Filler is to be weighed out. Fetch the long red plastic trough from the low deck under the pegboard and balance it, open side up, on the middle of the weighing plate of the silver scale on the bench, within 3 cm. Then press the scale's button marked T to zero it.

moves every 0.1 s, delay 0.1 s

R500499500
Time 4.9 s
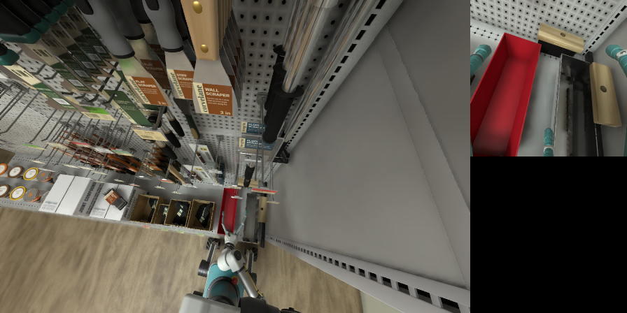C566 R502793262519559579595510469175t500404700i583548700m417548700e546732136 E512566

B497503501
B491510503
B482520505
B473529507
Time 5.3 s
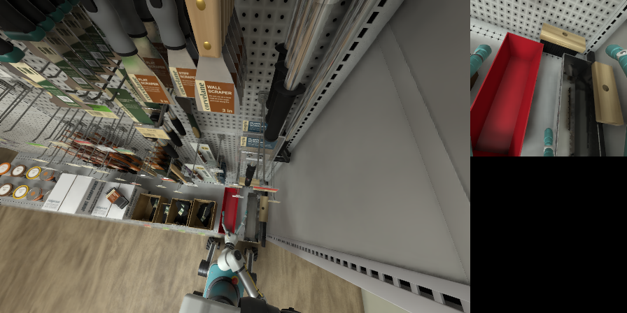C566 R500793262519559579595511469175t500404700i583548700m417548700e544732136 E512566

R497499499 B466537510
B461542511
B458545512
B457546512
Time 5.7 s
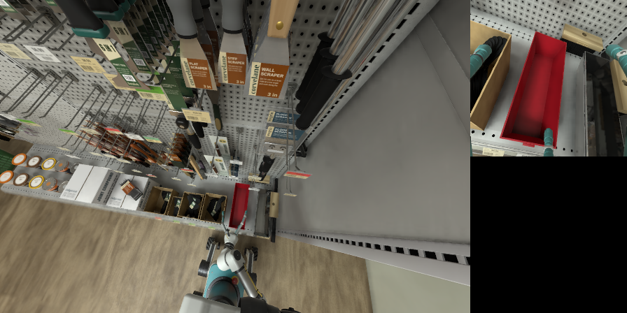C566 R500793262519559579595510469175t500404700i583548700m417548700e545732137 E512566

B458544512
B462541511
B467535510
B474527508
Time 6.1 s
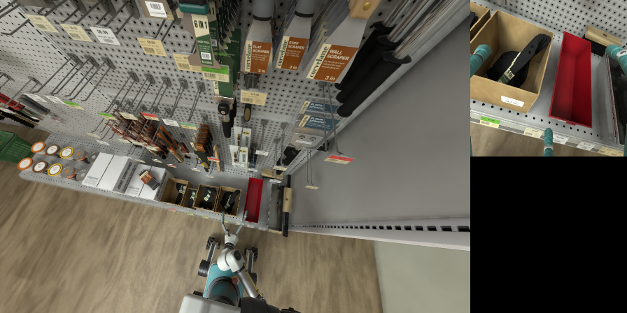C566 R503793262519559579595510469175t500404700i583548700m417548700e547732136 E512566

B482519505
B491509503
hold
hold
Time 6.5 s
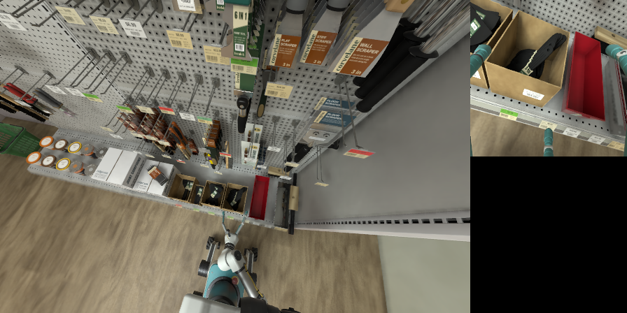C566 R504793261519559579595510469175t500404700i583548700m417548700e549732136 E512566

hold
hold
hold
Re503501503 B500500500
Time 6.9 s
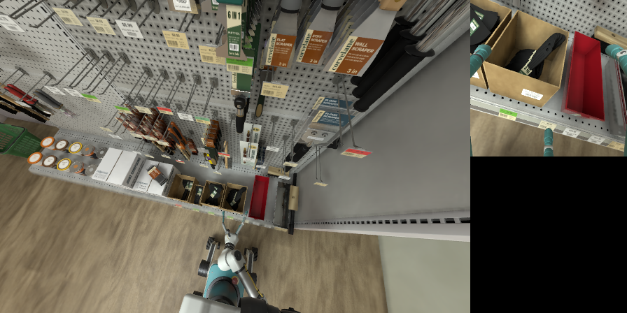C566 R502793262519559579595511469175t500404700i583548700m417548700e546732136 E512566

Re513504512
Re524506521
Re531508529
Re533508533
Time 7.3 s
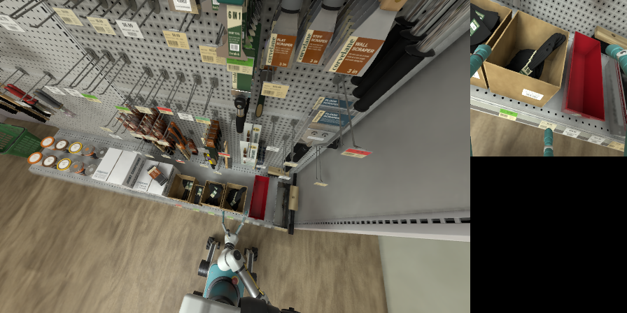C566 R502793262519559579595510469175t500404700i583548700m417548700e552733141 E512566

R500499499501504505500t500505500i495497500m505497500e526505527
R501499500503510513500t500511500i491495500m509495500
R500499500506520526500t500512500i490494500m510494500
R500499500510530540500t500511500i491495500m509495500
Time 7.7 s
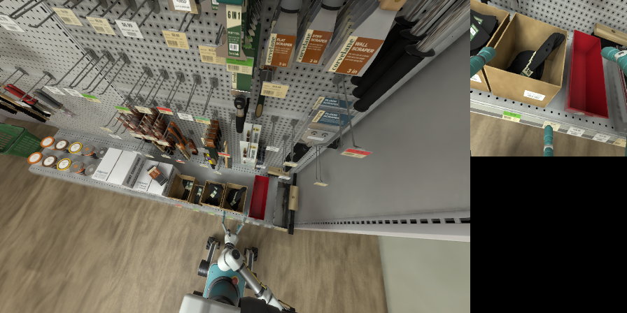C566 R502793262519559579590522462158t500415700i574543700m426543700e557734146 E512566

R499499499512537550500t500511500i490495500m510495500
R499499499514542556500t500511500i491495500m509495500e469493470
R500499499514541555500t500511500i491494500m509494500
R500499500513539551500t500511500i491494500m509494500
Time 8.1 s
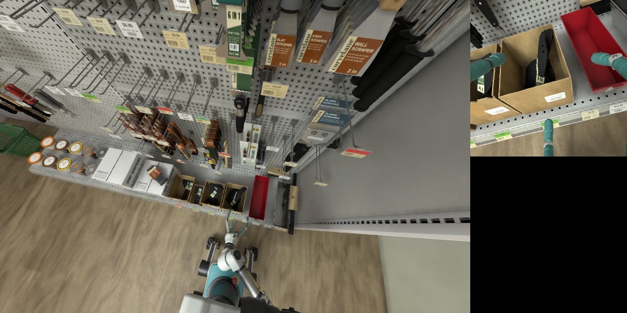C566 R502792261519559579542567439130t500429700i562536700m438536700e548732137 E512566

R505505501510532540500t500511500i491494500m510494500
R513517502506525526500t500511500i490495500m510495500
R521527500502520515500t500511500i490495500m510495500
R526532498499519510500t500511500i490495500m510494500
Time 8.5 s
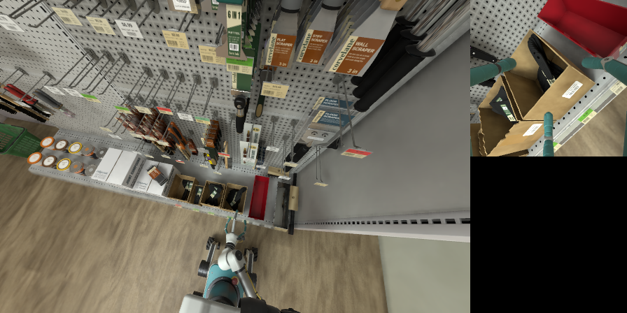C566 R505796262522560577496580440100t500444700i549529700m451529700e540730133 E512566

R526531494498519508500t500512500i490494500m510494500
R523526490498520507500t500512500i490494500m510494500
R518519488498521506500t500512500i490494500m510494500e478499502
R514513488499522506500t500512500i490494500m511494500e479500504
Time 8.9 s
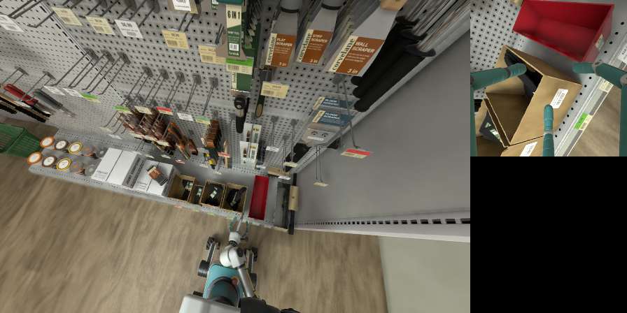C566 R513806259532563570477577441070t500460700i537521700m464521700e533730133 E512566

R511509491500522506500t500512500i489494500m511494500
R510507495500522505500t500506500i489494500m511494500e476502510
R509507500500522505500t500506500i495497500m505497500e475504516
R509508506501522504500i495497500m504498500e479508523
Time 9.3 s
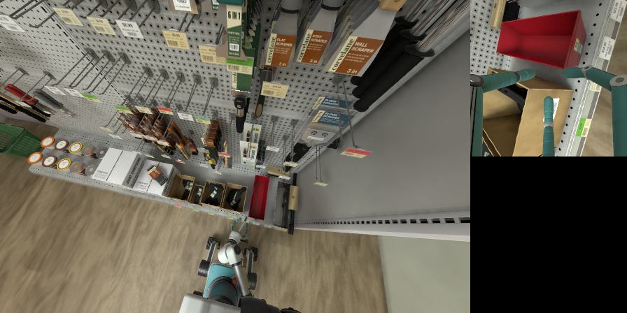C566 R518809257544566561459575449043t500472700i524514700m476514700e526731136 E512566

R509510511501520504500t500509498i490494497m509494497e481509528
R509511514501518503500t500501500i498499500m502499500e486511531
R508510515501515502500e491510530
R506508513501511502500i504502501e494508525
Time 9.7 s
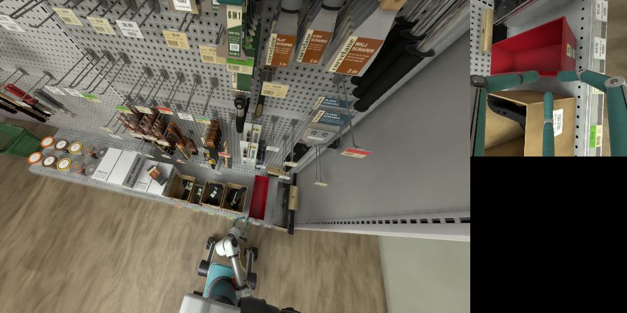C566 R522813260553567552446574459035t500476700i521512699m480512699e522734144 E512566

R504505509501507501500t500499500
hold
hold
hold
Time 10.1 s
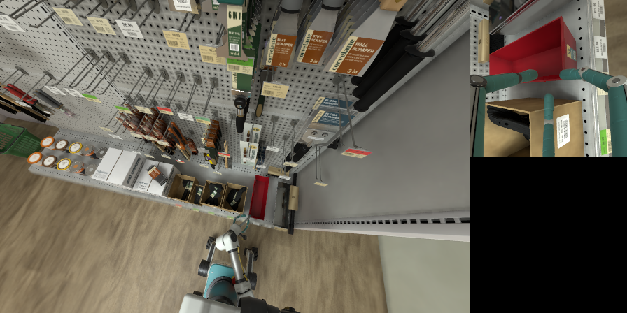C566 R523814262556567549443574463037t500475700i522513699m479512700e520735148 E512566

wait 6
R501503500500499500500
R504509500500498500500
R509519502499497500500
R513528504499497500500
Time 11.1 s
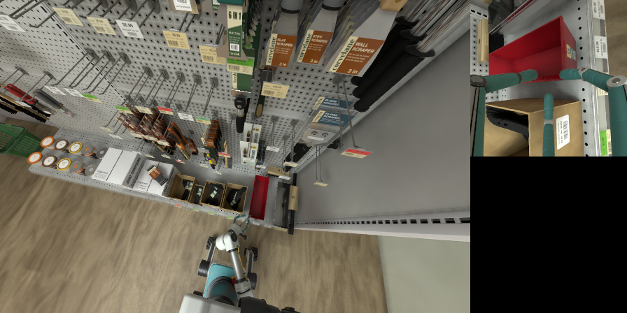C566 R524816262555567550444574463037t500475700i522513699m479512700e522735148 E512566

R516534505500497500500
R517536506500498500500e514507517
R516533506e513507518
R515530506
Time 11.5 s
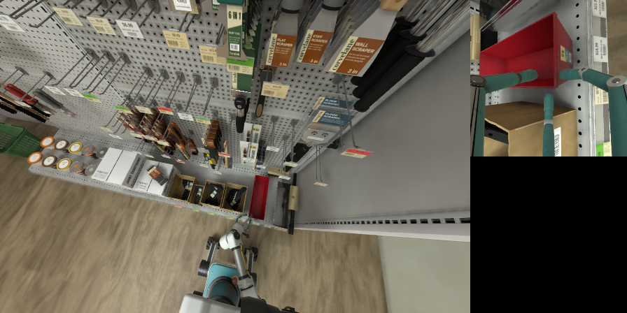C566 R528826264554567551445574461037t500475700i522513699m479512700e526737153 E512566

R514527505
R512524504
R509519504
R506514502
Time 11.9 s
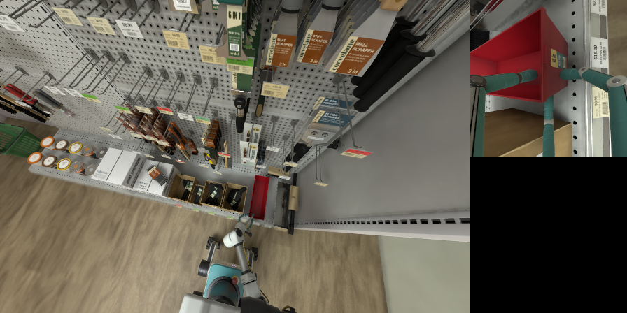C566 R533835265554567551445574461037t500475700i522513699m478513700e527738157 E512566

hold
R502503501
hold
Rt500503500i498499500m503498500
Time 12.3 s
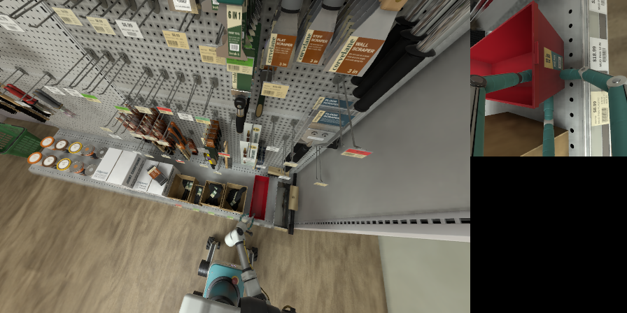C566 R534838266553567551445574461037t500475700i522513699m478513700e528739159 E512566

Rt500505500i496498500m505497500
Rt500505500i496498500
Rt500505500i496498500m505497500
Rt500505500i496498500m505497500
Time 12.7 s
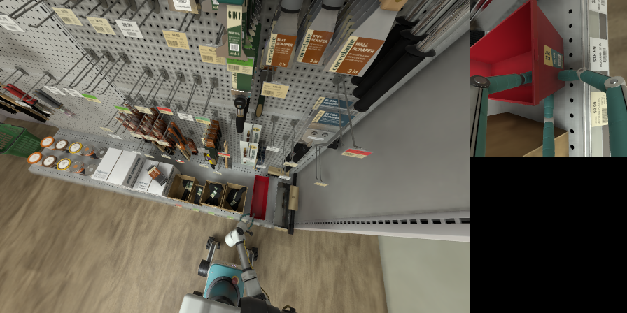C566 R534838266553567551445574461028t500480700i518511699m483510700e528739159 E512566

Rt500505500i496498500m505497500
Rt500505500i496498500m505497499
Rt500505500i496497500m501499499
Rt500505500i501500500
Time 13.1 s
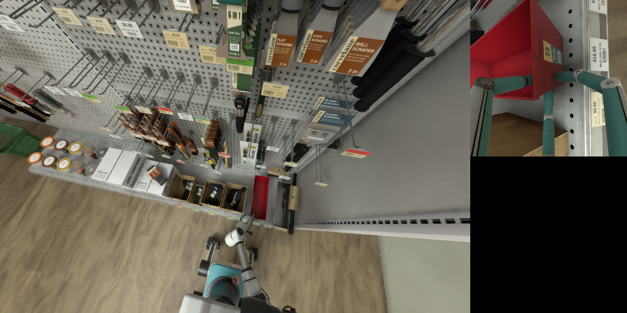C566 R534838266553567551445574461017t500487700i515509700m487507700e528739159 E512566

Rt500505500i501500500
Rt500505500
Rt500505500
Rt500501500i498499500m501500500
